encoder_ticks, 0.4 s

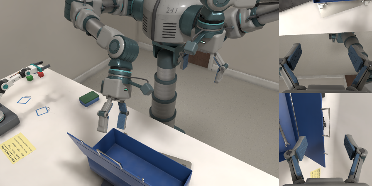R joints 104 -6 -99 75 -108 63 -10, 567 200 344, 54 27 -79, 81 8 58, 78. L joints -7 120 30 125 -54 88 -135, 322 318 447, 0 0 -100, 0 -100 0, 96. Torso joints 401. Camera 838 530 795, -60 -51 -62, -65 76 0
3228,1982,923,2902,817,2761,1929,78,1974,3417,2392,3472,1435,3051,510,96,401

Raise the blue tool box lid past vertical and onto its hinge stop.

3267,2012,936,3013,826,2804,1999,96,1973,3417,2391,3472,1434,3051,509,96,401
